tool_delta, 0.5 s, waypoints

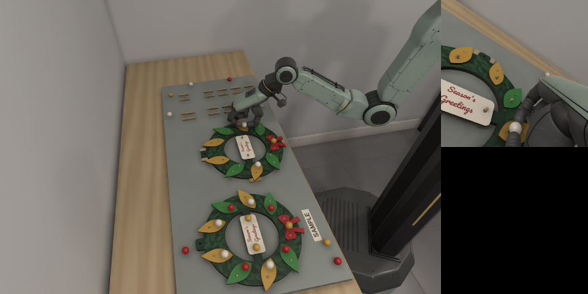R 67 740 817, -2 100 0, -100 -2 8, 5, tips 23 39 128, 24 74 129, 8 54 76, -14 52 67. Base. Camera 1636, -2 72 69, 100 3 0

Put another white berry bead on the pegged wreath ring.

R499500506500500500495t500503499i500498499m500500500r500499500
